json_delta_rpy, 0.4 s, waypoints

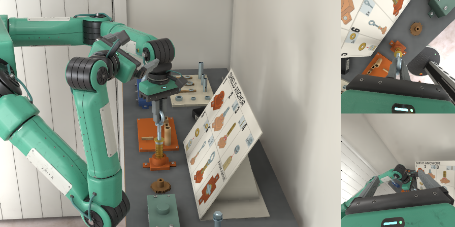R 415 -362 455, 75 65 -7, 57 -71 -42, 110. L 537 -208 170, 0 0 -100, -98 -21 0, 10. Camera -7 -1615 951, 34 82 -45, 92 -38 0

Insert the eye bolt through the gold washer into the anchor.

{"right": {"position": {"x": 0.0, "y": -0.2, "z": 0.0}, "rotation": {"roll": 0.0, "pitch": -0.1, "yaw": 0.0}}, "left": {"position": {"x": 0.0, "y": 0.6, "z": -7.0}, "grip": 0.00}}
